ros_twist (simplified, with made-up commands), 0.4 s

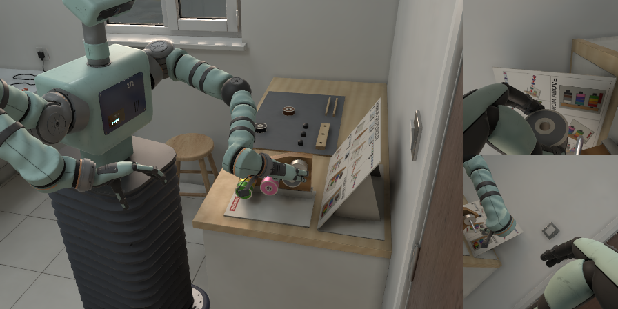R 397 -303 340, 35 36 -87, 61 61 50, 81, tips 13 -10 103, 18 89 104, 3 90 105. L 571 100 181, -9 74 -66, -97 -21 -11, 51, tips 13 -12 104, 17 -78 107, 3 -74 105. Base. Camera 954 -872 875, -44 74 -51, 87 48 -5

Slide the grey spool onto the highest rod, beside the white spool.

right_twist: {linear: {x: 0.000, y: -0.001, z: 0.000}, angular: {x: 0.00, y: 0.00, z: 0.00}}
right_gripper: {position: 0.081}
right_thumb: {thumb_x: 0.000, thumb_y: 0.000, thumb_z: 0.000}
right_index: {index_x: 0.000, index_y: 0.000, index_z: 0.000}
right_middle: {middle_x: 0.000, middle_y: 0.000, middle_z: 0.000}
left_twist: {linear: {x: 0.005, y: 0.013, z: -0.093}, angular: {x: 0.08, y: 0.03, z: 0.05}}
left_gripper: {position: 0.036}
left_thumb: {thumb_x: -0.004, thumb_y: 0.000, thumb_z: 0.002}
left_index: {index_x: 0.000, index_y: 0.000, index_z: 0.000}
left_middle: {middle_x: 0.003, middle_y: -0.001, middle_z: 0.002}
cmd_vel: {linear: {x: 0.000, y: 0.000}, angular: {z: 0.000}}
